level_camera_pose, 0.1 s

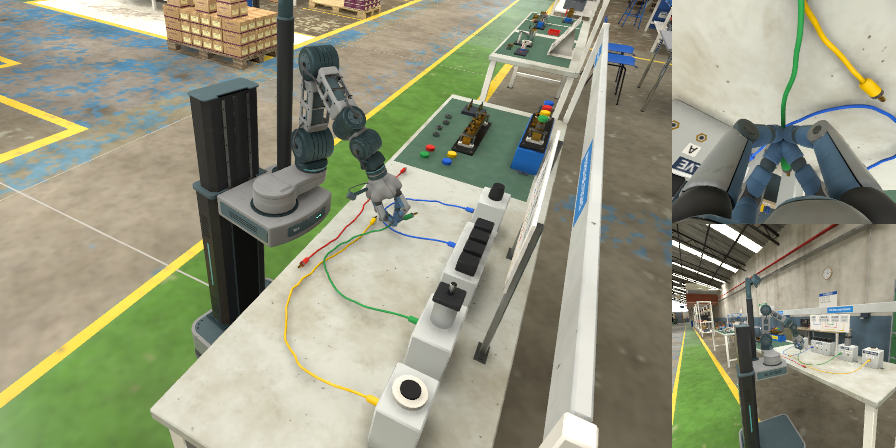R 246 775 1077, 46 88 -12, 53 -16 84, 0, tips 0 -12 157, 11 0 157, 0 6 149, -9 0 150. Base. Camera 866, 5 60 80, 100 -8 0
R562694519546588488553484584000t500500500i500500500m500500500r500500500 B500500500

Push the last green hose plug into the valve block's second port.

R561694509544588483570479569000t500540466i448500442m500465464r538500463
